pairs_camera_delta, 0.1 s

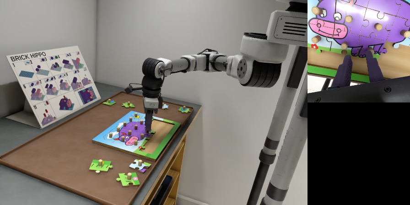R -22 86 954, -10 93 36, -9 -37 92, 27. Base. Camera 482, 10 -93 -35

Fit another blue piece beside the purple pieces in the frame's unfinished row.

position x=-5 y=+17 z=-47 rotation rx=+1.4 ry=-14.8 rz=-6.0 | base forward=+0 left=+0 turn_left=+0.0
